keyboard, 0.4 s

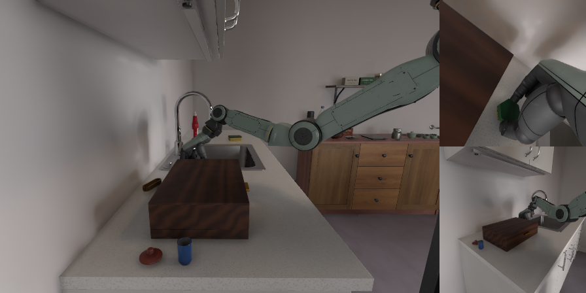R -115 320 917, 0 100 -1, -100 0 3, 22, tips 19 28 148, 20 84 150, 8 54 76, -14 52 68. Base. Camera 354, 0 23 97, 100 0 0

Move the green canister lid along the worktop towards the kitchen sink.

> f2 x15
